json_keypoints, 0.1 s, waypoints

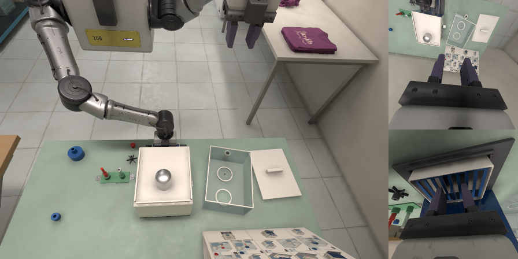R 426 208 53, 21 0 -98, 0 100 0, 34. L 477 391 637, 0 0 -100, 0 100 0, 36. Base. Camera 894 244 877, -58 10 -81, 6 99 8
{"right": {"points": [401.1, 207.9, 170.2, 426.1, 181.0, 52.8, 425.9, 234.8, 52.8]}, "left": {"points": [477.2, 391.2, 757.1, 477.1, 419.1, 637.1, 477.2, 363.3, 637.1]}, "base": [0.0, 0.0, 0.000]}

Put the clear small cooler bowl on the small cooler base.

{"right": {"points": [391.4, 208.7, 200.2, 416.1, 181.6, 82.8, 415.9, 235.4, 82.7]}, "left": {"points": [477.2, 391.2, 717.1, 477.2, 419.1, 597.1, 477.2, 363.3, 597.1]}, "base": [0.0, -0.4, 0.000]}
